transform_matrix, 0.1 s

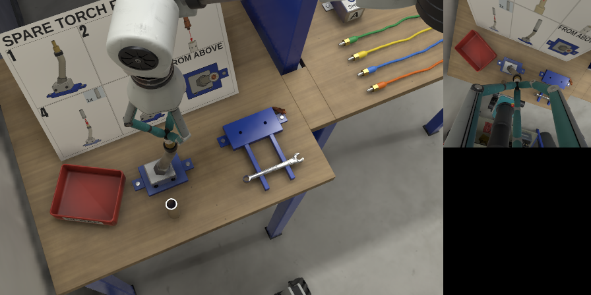R 526 90 208, -1 0 -100, -11 -99 0, 5, tips 0 -9 199, 7 5 199, -8 5 199. Camera 183 125 980, 34 -14 -93, -35 -94 1
matrix: 0.994 -0.110 -0.005 0.526 -0.110 -0.994 -0.001 0.090 -0.005 0.001 -1.000 0.208; gripper: 0.005; thumb: 0.000 -0.009 0.199; index: 0.007 0.005 0.199; middle: -0.008 0.005 0.199

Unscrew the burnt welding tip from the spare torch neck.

matrix: 0.842 0.540 -0.005 0.525 0.540 -0.842 -0.003 0.089 -0.006 0.000 -1.000 0.209; gripper: 0.000; thumb: 0.000 0.001 0.195; index: -0.006 -0.004 0.193; middle: 0.004 -0.002 0.194
